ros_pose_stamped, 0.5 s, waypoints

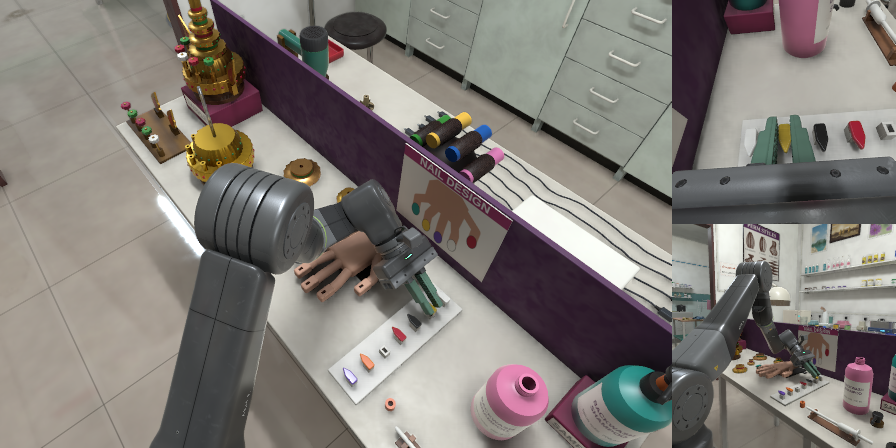R 604 -78 48, -20 -79 -58, -97 25 0, 12. Base. Camera 216 -161 792, 47 37 -80, 59 -81 -3
pose: {position: {x: 0.6042, y: -0.0783, z: 0.0477}, orientation: {x: 0.545, y: -0.702, z: 0.280, w: 0.364}}
gripper: {position: 0.0125}
base: {forward: 0.0000, left: 0.0000, turn_left: 0.000}

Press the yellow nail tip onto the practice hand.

pose: {position: {x: 0.5924, y: -0.0405, z: 0.0826}, orientation: {x: 0.621, y: -0.637, z: 0.319, w: 0.327}}
gripper: {position: 0.0005}
